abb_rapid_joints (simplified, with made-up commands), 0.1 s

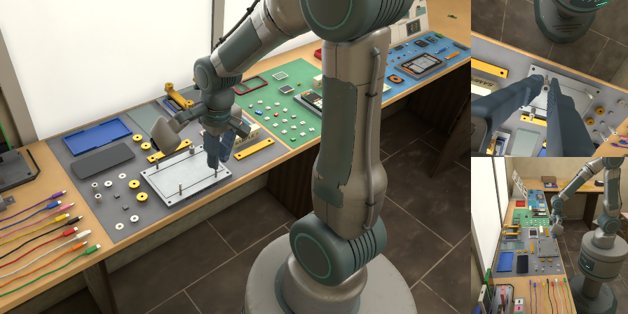R joints 25 7 132 0 41 -5, 363 -156 72, 0 0 -100, 34 94 0, 12. Torso joints 38. Base. Camera 22 474 760, 30 -67 -68, -88 -47 6
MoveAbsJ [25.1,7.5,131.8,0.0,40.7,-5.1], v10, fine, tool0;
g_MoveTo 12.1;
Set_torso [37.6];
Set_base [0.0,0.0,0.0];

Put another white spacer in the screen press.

MoveAbsJ [25.1,7.9,132.0,0.0,40.1,-5.2], v30, fine, tool0;
g_MoveTo 7.5;
